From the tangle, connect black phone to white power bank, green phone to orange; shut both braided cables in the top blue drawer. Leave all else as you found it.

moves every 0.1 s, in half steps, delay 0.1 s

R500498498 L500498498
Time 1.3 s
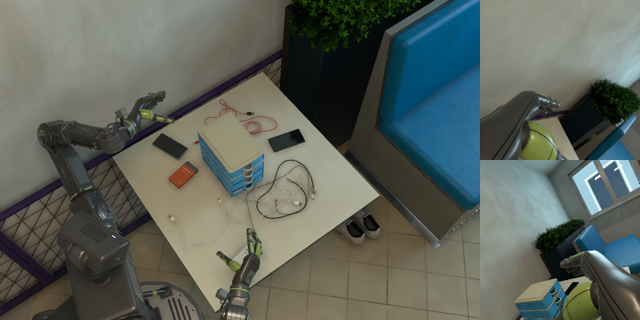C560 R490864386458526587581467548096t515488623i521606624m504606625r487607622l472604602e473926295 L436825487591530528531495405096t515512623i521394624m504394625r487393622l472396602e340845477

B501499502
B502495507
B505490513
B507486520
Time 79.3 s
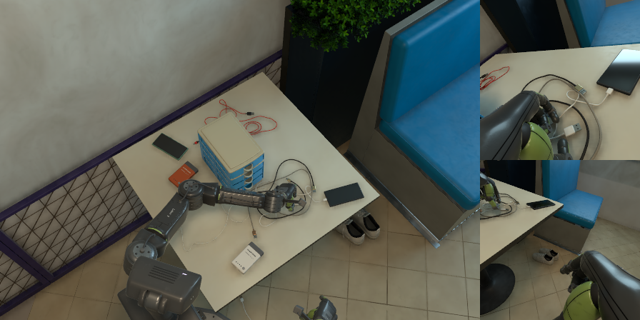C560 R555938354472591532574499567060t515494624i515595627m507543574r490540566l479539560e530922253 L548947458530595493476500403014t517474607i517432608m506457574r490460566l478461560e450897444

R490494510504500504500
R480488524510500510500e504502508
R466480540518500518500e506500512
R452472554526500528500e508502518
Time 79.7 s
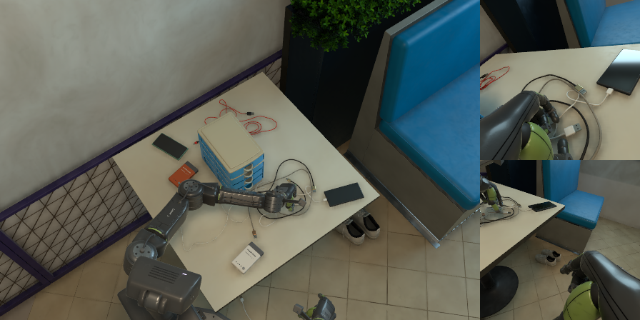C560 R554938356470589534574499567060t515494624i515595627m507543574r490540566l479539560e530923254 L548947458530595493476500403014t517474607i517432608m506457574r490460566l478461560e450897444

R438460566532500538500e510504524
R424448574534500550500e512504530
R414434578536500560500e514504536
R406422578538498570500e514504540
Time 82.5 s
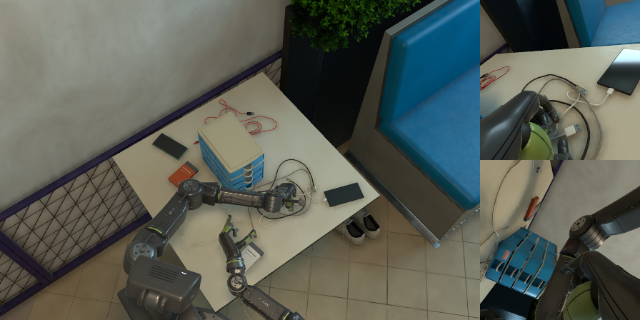C560 R494912420552510585416489553060t515494624i515595627m507543574r490540566l479539560e545900316 L547947458530595493476500403014t517474607i517432608m506457574r490460566l478461560e450897444

hold
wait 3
R502496494
hold
R500498496
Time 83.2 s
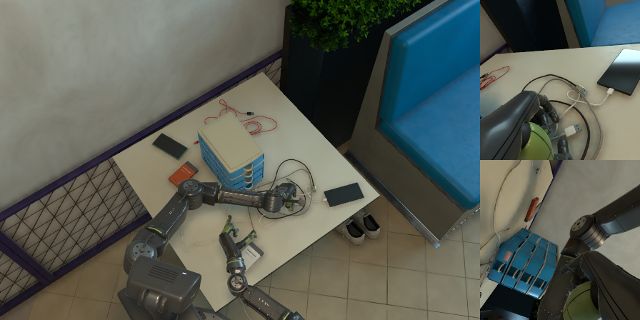C560 R494913419552512585416488553060t515494624i515595627m507543574r490540566l479539560e545900315 L547947458530595493476500403014t517474607i517432608m506457574r490460566l478461560e450897444

hold
hold
R502498490488502508500t500499500i499505498
R504498482474504516500
R504496476470506520500
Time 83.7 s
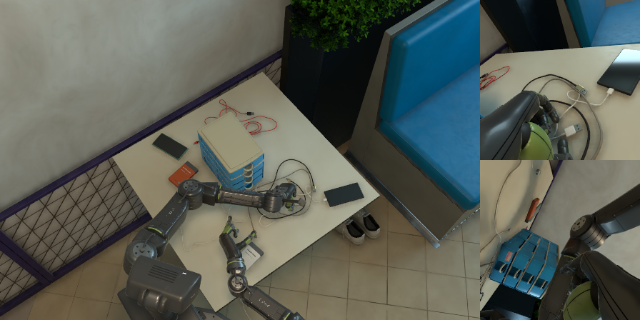C560 R494913419552516584416488554060t515494624i515595627m507543574r490540566l479539560e546898315 L547947458530595493476500403014t517474607i517432608m506457574r490460566l478461560e450897444

R504498476470506520500i500505499
R504498478470504520500
R506498478470504520500
R506498478470504520500e508436498
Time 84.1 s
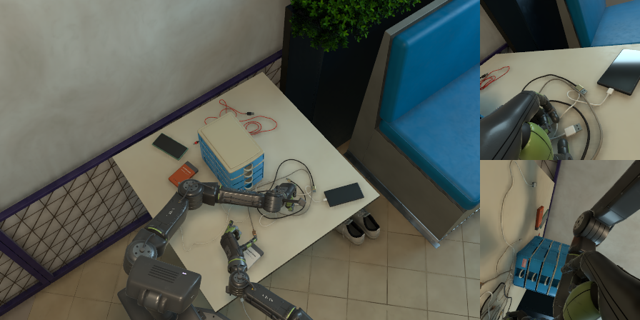C560 R496914414551541575420489560062t515493624i515598626m507543574r490540566l479539560e549887316 L547947458530595493476500403014t517474607i517432608m506457574r490460566l478461560e450897444

R506500478470504520500
R506500480468506518500
R504500480468504518500
R504498480470504520500
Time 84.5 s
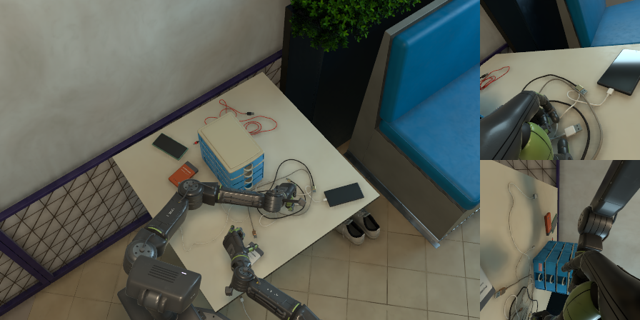C560 R497915409546564562424492565063t515493624i515600626m507543574r490540566l479539560e550874315 L547947458530595493477500403014t517474607i517432608m506457574r490460566l478461560e450897444

R508500480470506520500
R508502480470506520500
R506500480472504518500
R502498486482502512500
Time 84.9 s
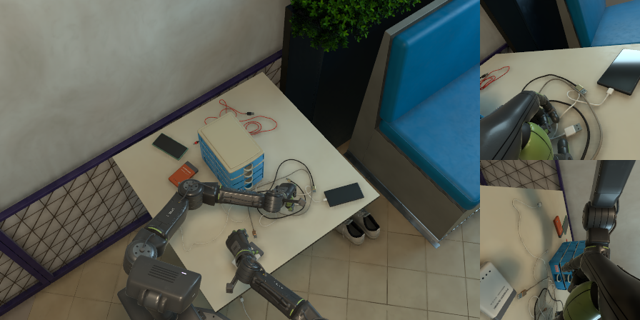C560 R498916405538582544428496569063t515493624i515600626m507543574r490540566l479539560e550864314 L547947458530595493476500403014t517474607i517432608m506457574r490460566l478461560e450897444

R500498494
hold
hold
R502538496t500502500i500499500
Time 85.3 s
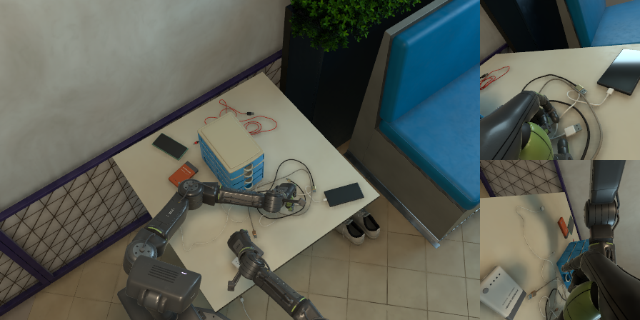C560 R498917403534587537428498570063t515493624i515600626m507543574r490540566l479539560e550860314 L547947458530595493476500403014t517474607i517432608m506457574r490460566l478461560e450897444

R504580496500502500500t500509502i500494502m500500499l500500499
R506598494t500502500i500499500m499500500e506574502
R504590494t500511501i500493501m500500499r500500499e502568500 Le502500500
R502574494t501522501i501480502m500500497r500500497l501501498e500560498
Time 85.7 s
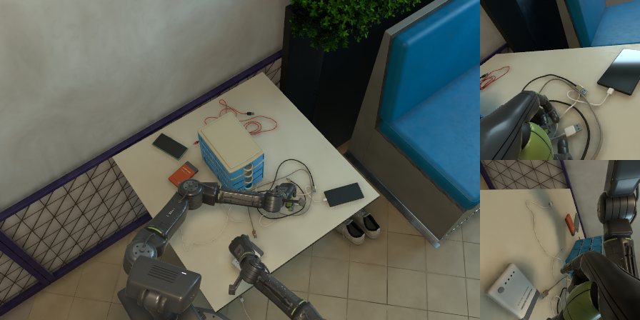C560 R499930402534587536429498570055t515499625i515595627m506543574r490540566l479539559e550871314 L547947458530595493476500403014t517474607i517432608m506457574r490460566l478461560e450897444

R500560496500502500500t500502500i500498500m500500501r500501500l500501500e498548500
R502546496t500489499i500509498r500500501l500500501e498538498
R500534498m500500502
R500528498r500500501
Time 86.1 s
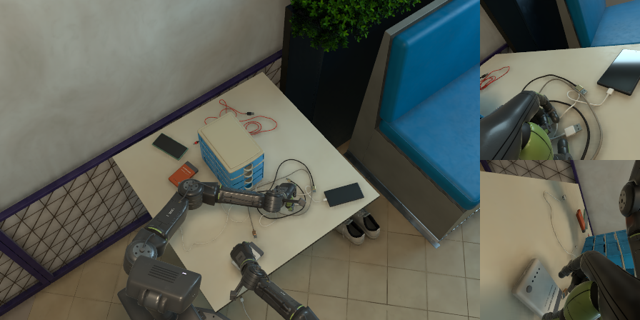C560 R500944402534587536430498571047t515505626i515590627m506543574r490540565l479539559e550882314 L547947458530595493476500403014t517474607i517432608m506457574r490460566l478461560e450897444

R498522498t500497499i500503499
R498512498
hold
R500498498
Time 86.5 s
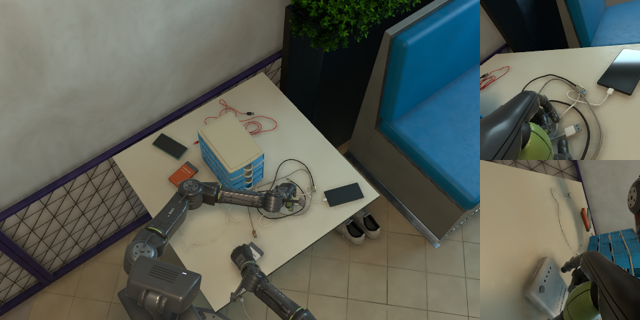C560 R500949402534587536430498571060t515496625i515598626m506543574r490540566l479539560e550886314 L547947458530595493476500403014t517474607i517432608m506457574r490460566l478461560e450897444

R500498498t500505500i500494500
Rt500512500i500487500
Ri500488500
Rt500511500i500488500
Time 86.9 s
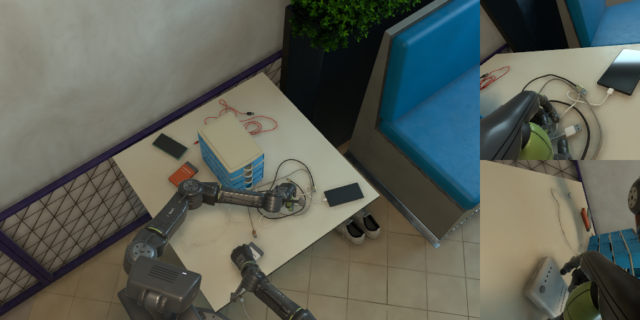C560 R500950402534587536430498571048t515503625i515589625m506543574r490540566l479539560e550886314 L547947458530595493476500403014t517474607i517432608m506457574r490460566l478461560e450897444

Rt500511500i500501500
Rt501500500i500499500
Rt501512499i501486499m500500499r500500499l500500499
Rt501522497i502470496m500500497r500500497l501500497
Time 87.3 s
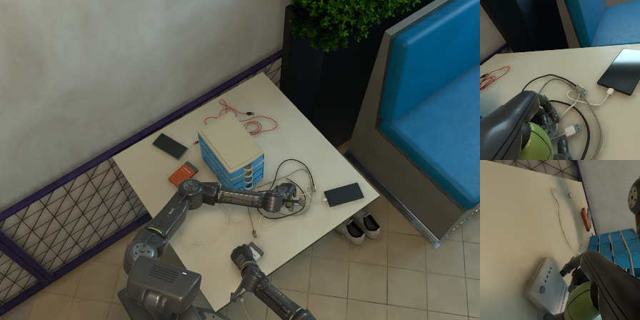C560 R500950402534587536430498571042t515509625i515588625m506543574r490540566l479539560e550886314 L547947458530595493476500403014t517474607i517432608m506457574r490460566l478461560e450897444

Rt502534494i504463493
Rm500500497r500500497
Rt502536493i503464492m500500497r500500497l501501497
Rm500500497
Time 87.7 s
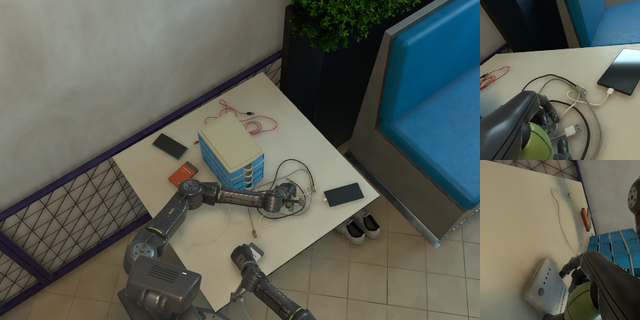C560 R500949402534587536430498571040t515509625i516583625m506543571r490540563l479539557e550886314 L547947458530595493476500403014t517474607i517432608m506457574r490460566l478461560e450897444

Rt502537492m500500497r500500497
R498498496502498500500m500500497r500500497l500500498
R494498488502484500500
R490498478500470500500m500500497r500501497l500500498
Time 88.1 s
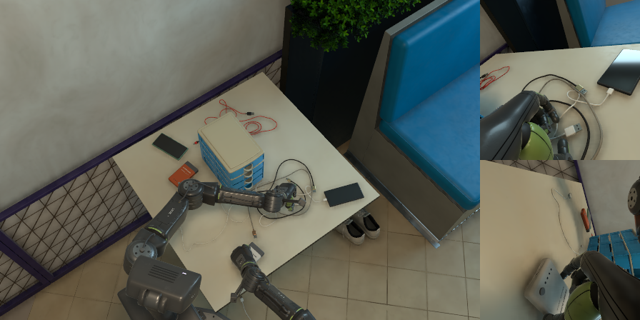C560 R499950401533587537428498569039t515509624i513583625m506544567r490540559l479540554e550886314 L547947458530595493476500403014t517474607i517432608m506457574r490460566l478461560e450897444

R490496474500464500500
R488496474500462500500
R486498474500462500500m500501498r499501499l500501499
R486500476500464500500
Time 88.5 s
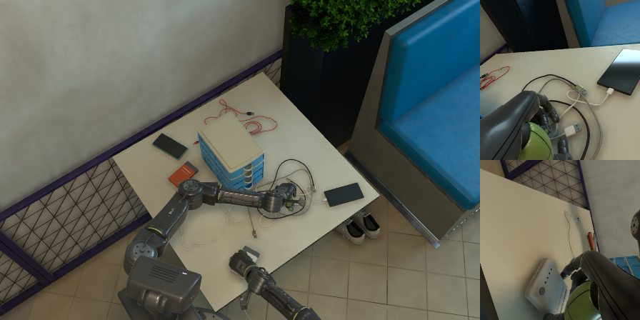C560 R497949397522587544412498548039t515509624i513583625m506544564r490541557l479540552e551876313 L547947458530595493476500403014t517474607i517432608m506457574r490460566l478461560e450897444

R492504482500476500500
R498508488500488500500t502536493i506464492m500501499r500502499l500501499
R498508492
hold
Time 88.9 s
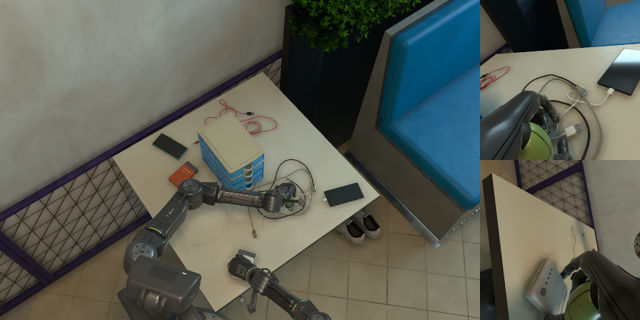C560 R496950394516586548406498534040t514509624i514583625m506545563r490542556l478541551e549863317 L547947458530595493477500403014t517474607i517432608m506457574r490460566l478461560e450897444

hold
R498508496498498500500 L506508500
L510516500
L510520500
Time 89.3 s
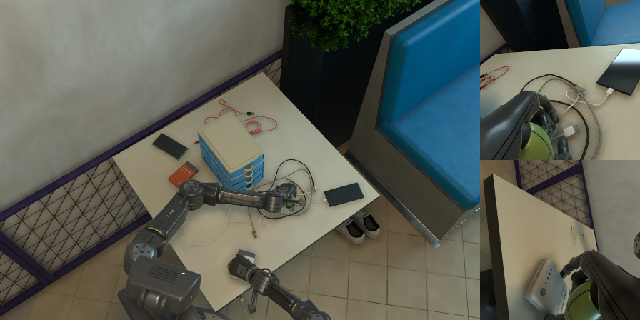C560 R496950394515586548406498533040t514509624i515583625m506545562r490543556l478542551e548862318 L548948459530595493476500403014t517474607i517432608m506457574r490460566l478461560e450897444

L506520502
L502518500
L500514498
L498508498
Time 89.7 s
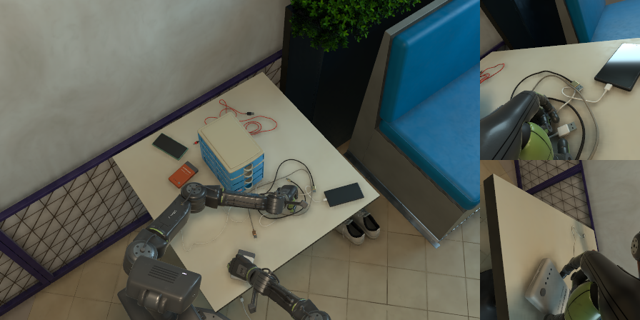C560 R496950394515587548406498533040t514509624i515583625m506545562r490543556l478542551e548862318 L550952459530595493476500403014t517474607i517432608m506457574r490460566l478461560e452900442

hold
hold
Li500499499
Lt500495500i500505500
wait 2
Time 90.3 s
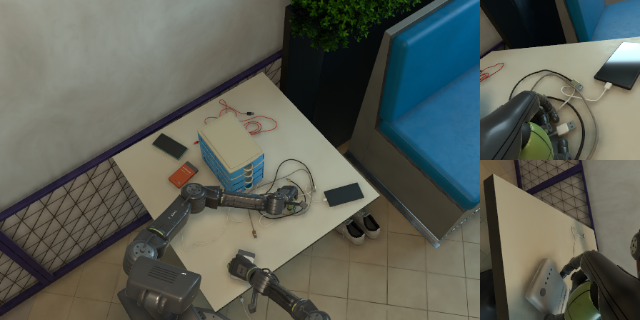C560 R496950394515586548406498533040t514509624i515583625m506545562r490543556l478542551e548862318 L550953459531595493476500403014t517474606i517433608m506457574r490460566l478461560e452900442

Li501505500
Rt504536493 Li501505500
Lt500499501i501505500
Lt500497501i501505500
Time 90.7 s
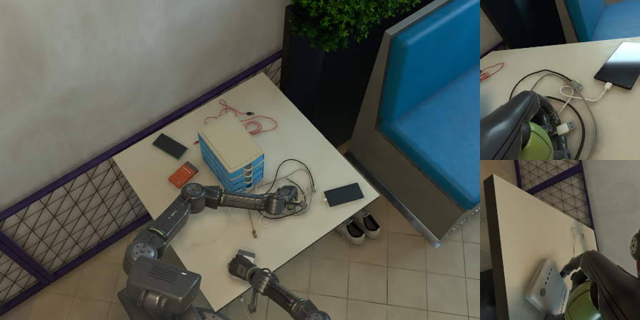C560 R496950394515586548406498533040t514509624i515583625m506545562r490543556l478542551e548862318 L550953459531595493476500403006t518469606i518439608m506457574r490460566l478461560e452900442

Lt500500499i500502499
Lt500497498i500504497m500500499r500500499l501500499
L500502500t501494497i501507496m500500497r500500497l501500497
Lt500494498
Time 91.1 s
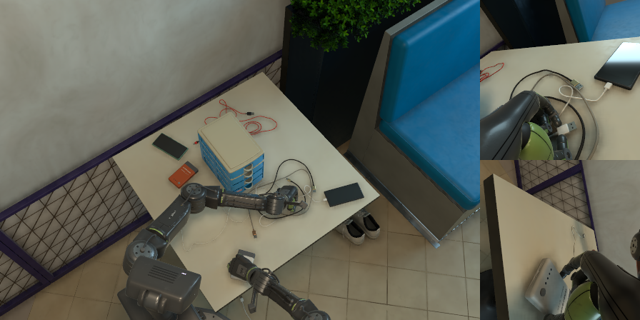C560 R496950394515586548406498533040t514509624i515583625m506545562r490543556l478542551e548862318 L550953459531595493476500403005t518469606i518441608m506457574r490460566l479461560e452900442

Lt500494498m500500497r500500497l501500497
Rt505536493 Lm500500497r500500497l501500497
Lm500500497
Lm500500497r500500497l500500498
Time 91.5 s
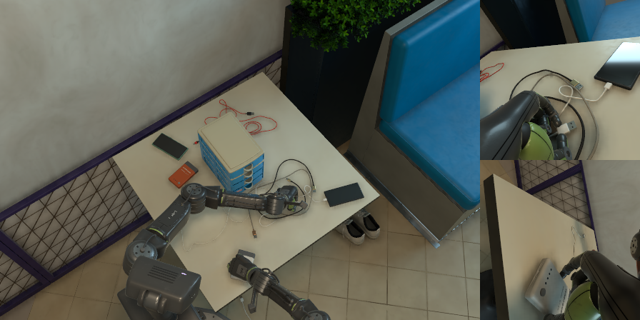C560 R496950394515586548406498533040t514509624i515583625m506545562r490543556l478542551e548862318 L550953459531595493476500403004t518467606i519441608m506457571r490460563l479461556e452900442

L498500498t500494497m500500497r500499497l500500498
L498492498
L500480498i501508496m500500497r500499498l500499498
L500464500t500495498i501507497m500500497r500499498
